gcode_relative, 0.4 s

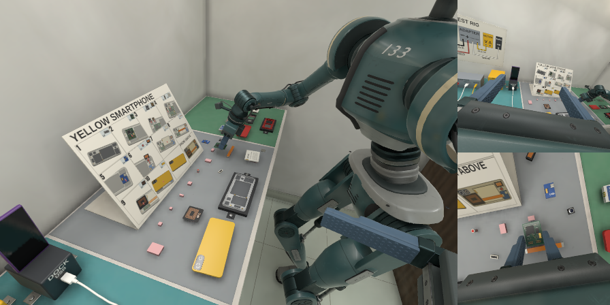R 444 -245 49, 33 -8 -94, -25 -97 -1, 35. L 334 427 369, 86 -50 -7, -50 -86 5, 110. Base. Camera 412 519 546, 1 -82 -58, -100 -5 6

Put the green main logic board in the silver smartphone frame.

T1 G91 G1 X-24.5 Y81.5 Z4.2 A-0.5 B-0.1 C-0.5 S32.7
